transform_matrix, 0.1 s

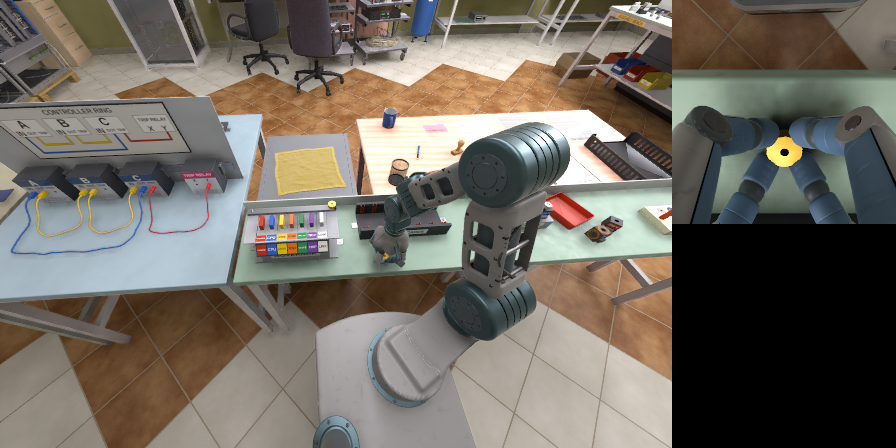R 388 -53 18, 0 0 -100, 73 69 0, 19, tips 0 -19 157, 19 0 158, 0 20 157, -19 0 157. Base. Camera 13 155 739, 59 -6 -81, -10 -99 0
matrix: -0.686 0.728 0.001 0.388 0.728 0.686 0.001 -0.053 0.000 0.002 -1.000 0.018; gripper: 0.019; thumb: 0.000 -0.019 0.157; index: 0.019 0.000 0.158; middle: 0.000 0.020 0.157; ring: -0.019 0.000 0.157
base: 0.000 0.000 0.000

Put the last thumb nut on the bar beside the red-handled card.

gripper: 0.004; thumb: 0.000 -0.001 0.147; index: -0.007 0.000 0.141; middle: 0.000 -0.007 0.142; ring: 0.006 0.000 0.142
